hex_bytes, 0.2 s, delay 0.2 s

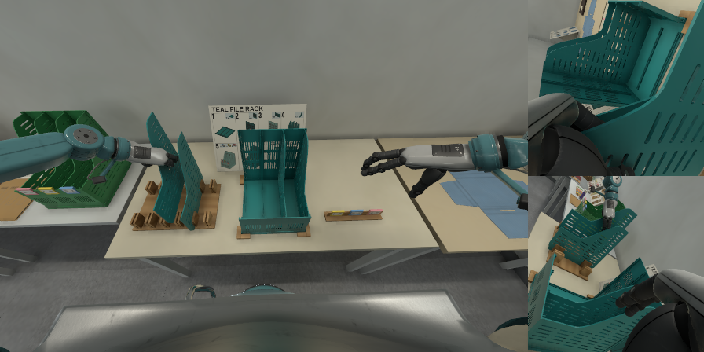R 298 342 240, -15 98 10, -88 -18 45, 96, tips 15 -12 123, 21 106 124, 4 106 125. L -332 464 404, -2 86 50, -100 0 -3, 0, tips 15 -40 123, 21 -53 125, 4 -53 125. Base. Camera 681, 0 80 60, 100 0 0

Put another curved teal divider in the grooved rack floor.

800800800800800800000800800800800800800800800800788803731800800800FFF800800800800800800800800800800800800
